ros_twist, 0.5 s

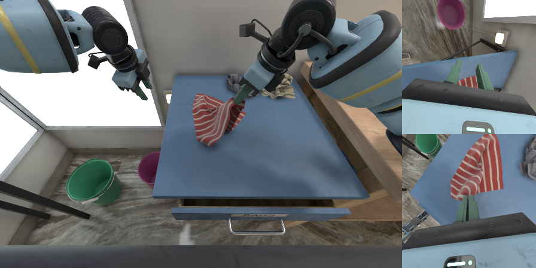R 549 -106 295, 21 31 -93, 82 -57 -1, 2. L 644 185 246, 30 -8 -95, 92 -24 31, 35. Base. Head 0 52. Camera 207 0 571, 62 0 -79, 0 -100 0

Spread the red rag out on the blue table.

right_twist: {linear: {x: -0.012, y: -0.076, z: -0.114}, angular: {x: 0.00, y: 0.00, z: 0.00}}
right_gripper: {position: 0.004}
left_twist: {linear: {x: 0.000, y: 0.000, z: 0.000}, angular: {x: 0.00, y: 0.00, z: 0.00}}
left_gripper: {position: 0.035}
cmd_vel: {linear: {x: 0.000, y: 0.000}, angular: {z: 0.000}}
head: {pan: 0.00, tilt: 0.00}
